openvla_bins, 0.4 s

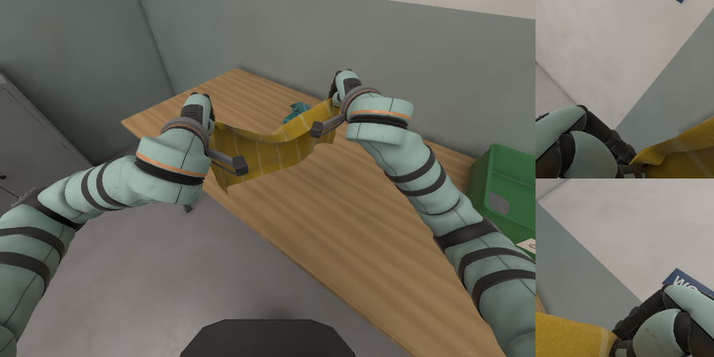R 151 -183 463, 2 -4 100, 2 -100 -4, 0, tips 13 32 105, 18 44 106, 4 45 107. L -116 -115 408, -6 -4 100, 7 100 5, 0, tips 13 -29 105, 17 -41 105, 4 -39 106. Base. Head 0 42. Camera 543, 0 -63 -77

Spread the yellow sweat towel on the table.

128 128 128 128 128 128 0 128 128 128 128 128 128 128 128 128 128 128 128 128 128 128 1 128 128 128 128 128 128 128 128 128 119 98 138 128 128
